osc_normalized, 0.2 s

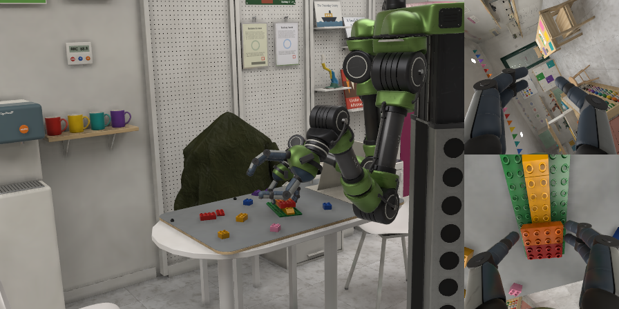R 372 -379 789, -1 -1 -100, -97 -24 1, 73, tips 0 -45 145, 12 44 147, -12 44 146. L 491 550 1112, 91 28 -29, -39 38 -84, 43, tips 0 30 145, 12 -29 146, -12 -29 146. Base. Camera 512 1730 1422, 3 -98 -20, -100 -2 -4

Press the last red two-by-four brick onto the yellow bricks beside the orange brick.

[0.042, 0.010, 0.130, 0.000, 0.000, 0.000, -0.15, 0.000, 0.000, 0.000, 0.000, 0.000, 0.000, 0.000, 0.000, 0.000, 0.000, 0.000, 0.000, 0.000, 0.000, 0.000, 0.32, 0.000, 0.000, 0.000, 0.000, 0.000, 0.000, 0.000, 0.000, 0.000, 0.000, 0.000, 0.000]
